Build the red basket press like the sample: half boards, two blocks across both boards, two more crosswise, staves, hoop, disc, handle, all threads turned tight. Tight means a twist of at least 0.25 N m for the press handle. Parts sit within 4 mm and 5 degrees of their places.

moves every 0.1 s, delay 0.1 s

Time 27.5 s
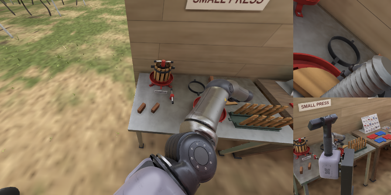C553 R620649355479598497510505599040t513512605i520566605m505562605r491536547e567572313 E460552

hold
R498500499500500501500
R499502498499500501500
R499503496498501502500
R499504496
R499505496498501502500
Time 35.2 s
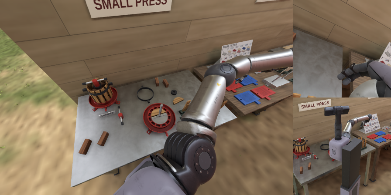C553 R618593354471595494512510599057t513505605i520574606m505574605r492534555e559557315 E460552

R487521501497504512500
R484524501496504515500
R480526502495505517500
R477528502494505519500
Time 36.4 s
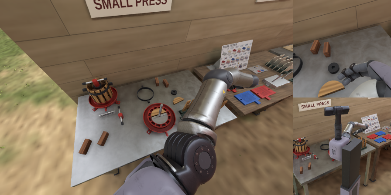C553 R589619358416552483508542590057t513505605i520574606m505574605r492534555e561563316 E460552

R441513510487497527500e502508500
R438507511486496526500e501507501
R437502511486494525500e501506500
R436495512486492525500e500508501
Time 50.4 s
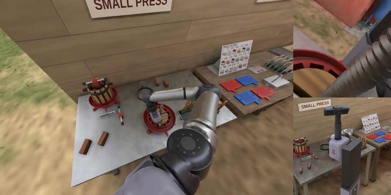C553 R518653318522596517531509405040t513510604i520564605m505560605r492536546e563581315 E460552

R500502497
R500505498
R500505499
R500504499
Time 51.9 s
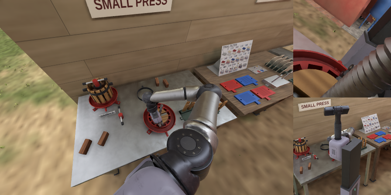C553 R518653317522596516529509405042t512508605i520564606m505560605r492536546e563581315 E460552

R499498500t500497500i500504500m500504500
R499494500t500497500i500505500m500509500r500499503
R498489499500501500500t500501500m500509500r500499504
R492483497500504500500m500505500r500499504
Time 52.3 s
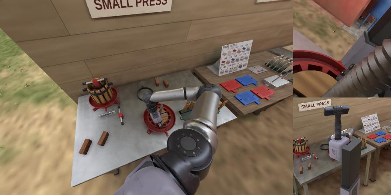C553 R518652317523596516529509405051t512505605i520569606m505567605r492535548e563581315 E460552

R482479495500508501500t500503500r500499505
R462483491500517501500r500499505
R444491487500526502500t500504500i500496500m501496501
R432497484500532502500t500505500r500500502
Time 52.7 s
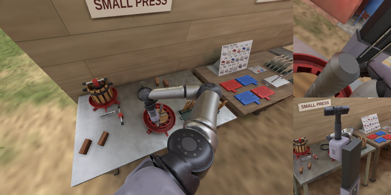C553 R512647316523596514520510403051t512507605i520570606m505571605r492534553e561580316 E460552

R428499483500535503500i500496500m500496500e467512515
R427499482500535503500t500503500
R427500482499536503500t501508499i499496499m500496499r500500499
R427500482499535503500t500502500i500498500m500498500r500500501
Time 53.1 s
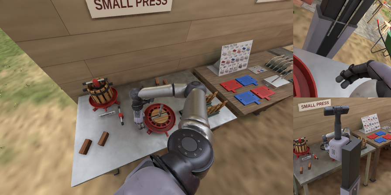C553 R488646310524597505480510402042t512512605i520566606m505566605r492534555e550584322 E460552

R426500482500535504500t500499500i500501500m500501500
R427500482500535504500t500497500i500502500m500502500r500500501e466511506
R427500482500536504500m500501500e465511504
R428500482500536504500e463509503
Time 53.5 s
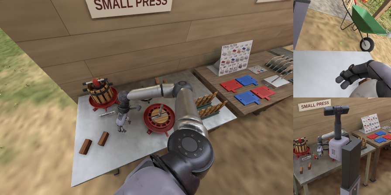C553 R460646303520598493437508423040t513513604i520566605m505566605r492534556e534588326 E460552

R427500482500536504500e459505502
R428500482500535503500e456505500
R428500481500535503500e452505497
R428500481501535504500e450503494
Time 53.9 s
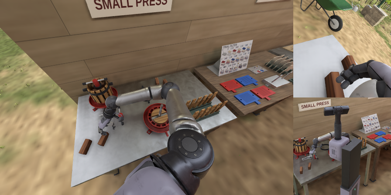C553 R434646297513598485410505456041t513513604i520566605m505566605r492534556e518590326 E460552

R428500481501535504500e446504489
R430503481501534504500e445508484
R435507483500532504500e448513479
R454517488500523503500
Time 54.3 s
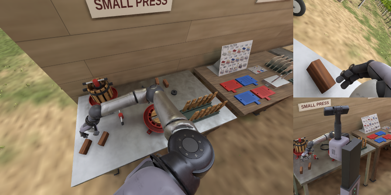C553 R409647290503598482400502496041t513513604i520566605m505566605r492534556e499592321 E460552

R475523493
R492520498501504501500
hold
hold
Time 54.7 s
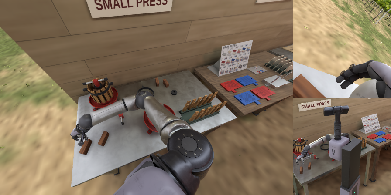C553 R400653288499598482401501511041t513513604i520566605m505566605r492534556e494596317 E460552

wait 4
R501499499
hold
hold
R501500500
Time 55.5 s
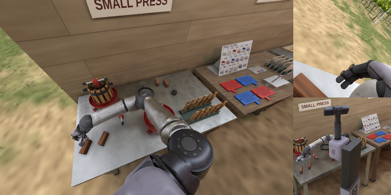C553 R400654288498598482401500511041t513513604i520566605m505566605r492534556e494596317 E460552

hold
hold
R499508498500501500500
R498517497
R498525496501502500500
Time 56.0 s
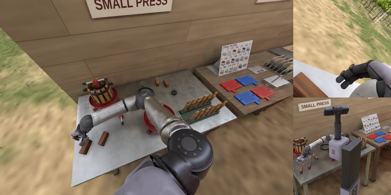C553 R400655288498598483401500511041t513513604i520566605m505566605r492534556e494596317 E460552

R498527497
R499525498e498515492
R500522499t500504500i500496500m500496500
R500514499t500505500i500495500m500495500
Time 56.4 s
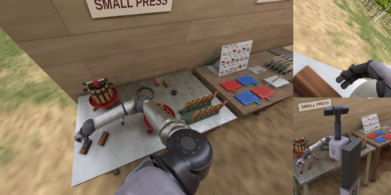C553 R400664287498599483401500513041t513513604i520566605m505566605r492534556e493601315 E460552

Rt500505500i500495500m500495500
Rt500504500i500495500m500495500
Rt500504500i500495500m500495500
Rt500504500i500495500m500495500
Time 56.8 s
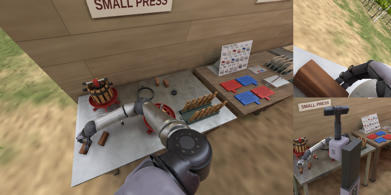C553 R400668287498599483401500513028t513518604i520559605m505559605r492534556e493603313 E460552

Rt500501500i500495500m500495500
Rt500502500i500499500m500499500
Rt500510498i500497499m500497498r500500498
Rt501517496i499494498m500495497
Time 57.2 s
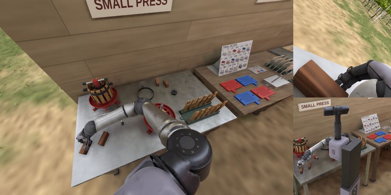C553 R400667287498599483401500513026t513518605i520556606m505556606r492534556e493603313 E460552

Rt501518495i499493498m500493497r500500497
Rt501517495i499491498m500491497
R500497500r500500498
R501485502m499491497r500500498
R504471507r500500498
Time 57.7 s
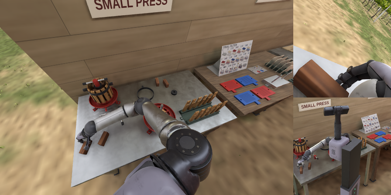C553 R400667287498599483401500513023t513521604i520556605m506557605r492534552e493603313 E460552

R511460523
R521457540t502517495r500500498e529475523
R531460552499499500500e541475524
R540464554499498500500e549477522
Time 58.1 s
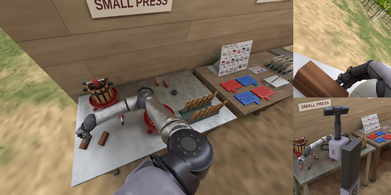C553 R403656295498599484401500513023t513521604i520556606m505556605r492534550e498596319 E460552

R549471550500496500500r500501498e554480518
R556478545500494500500e559484513
R563485539500492500500e564488507
R567489536500492500500e563488502
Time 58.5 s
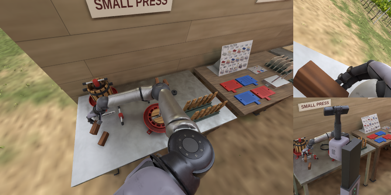C553 R419645313498599483400500509023t513521604i520556606m505556605r492535548e516589326 E460552

R569491533500491500500i499491497r500501499e564490496
R570492532500491500500e561491491
R570493532500491499500e556493487
R570494532500491499500
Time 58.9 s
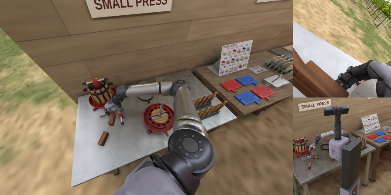C553 R446642327499599483400499498023t513521604i520556605m505556605r492536547e543584324 E460552

R570494532500491499500
R570494532500491500500
R569492532500491500500
R569493532500491500500
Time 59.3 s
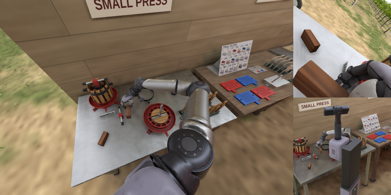C553 R468640337502599483401500489023t513521604i520556605m505556605r492536547e555582319 E460552

R569492532500491500500
R570493532500491500500
R570493530500491500500
R571493525500491499500
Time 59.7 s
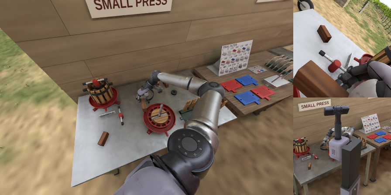C553 R492638349503599483402499478023t513521604i520556605m505556605r492536547e565578314 E460552

R569493507500492499500
R565494487500493499500
R551497461
R535501446e535480458
